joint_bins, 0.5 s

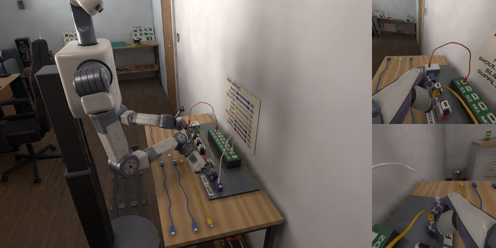R joints 6 5 -38 82 -48 -82 151, 526 -163 68, 71 -1 -70, -2 -100 -1, 5, tips 13 32 125, 16 58 126, 7 45 62, -10 43 56, -22 42 51. L joints 0 5 -38 99 -51 -90 141, 486 150 133, 71 0 -71, 0 -100 0, 4, tips 14 -33 124, 16 -60 125, 7 -45 63, -10 -43 55, -22 -42 50. Torso joints 886. Base. Camera 216 -1069 850, 17 86 -48, 98 -22 -4

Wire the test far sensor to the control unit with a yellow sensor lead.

128 128 128 128 128 128 128 38 128 116 129 126 141 130 128 127 132 128 126 133 128 127 131 128 128 128 128 128 128 128 0 128 128 128 128 128 128 128 128 128 128 128 128 128 128 128 128 128 128 128
